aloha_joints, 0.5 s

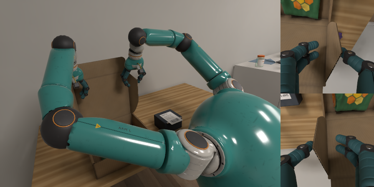R joints 164 41 -86 86 109 -103 13, 484 2 1107, 38 -17 -91, 44 90 2, 41, tips 0 -34 145, 12 24 146, -12 25 147. L joints 140 76 -69 81 -78 97 108, 602 245 1105, 37 -16 -91, 39 92 -1, 37, tips 0 30 145, 12 -25 147, -12 -25 146. Torso joints 324. Base. Camera -27 561 1362, 59 -71 -39, -79 -61 -9
[2.445, 1.325, -1.197, 1.417, -1.361, 1.696, 1.886, 0.30, 0.000, 0.030, 0.145, 0.012, -0.025, 0.147, -0.012, -0.025, 0.146, 2.857, 0.721, -1.498, 1.500, 1.898, -1.798, 0.223, 0.33, 0.000, -0.034, 0.145, 0.012, 0.024, 0.146, -0.012, 0.025, 0.147, 0.324, 0.000, 0.000, 0.000]

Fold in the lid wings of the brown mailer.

[2.479, 1.321, -1.186, 1.391, -1.355, 1.741, 1.880, 0.26, 0.000, 0.025, 0.146, 0.012, -0.025, 0.147, -0.012, -0.025, 0.147, 2.882, 0.706, -1.481, 1.460, 1.914, -1.834, 0.211, 0.26, 0.000, -0.025, 0.146, 0.012, 0.025, 0.146, -0.012, 0.025, 0.147, 0.324, 0.000, 0.000, 0.000]
